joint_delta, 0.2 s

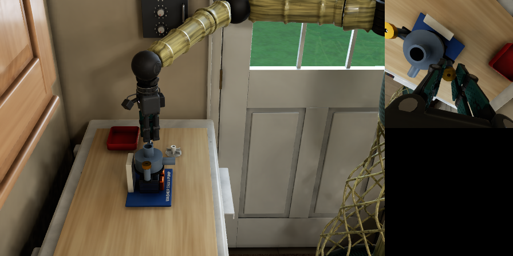R joints 84 46 88 83 -92 -82 -142, 860 -270 1028, 0 0 -100, -2 -100 0, 23. Torso joints 803. Base. Camera 1138 869 1738, -30 -81 -51, -94 35 0

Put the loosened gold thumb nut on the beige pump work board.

R517500497524506489579495 B500500500
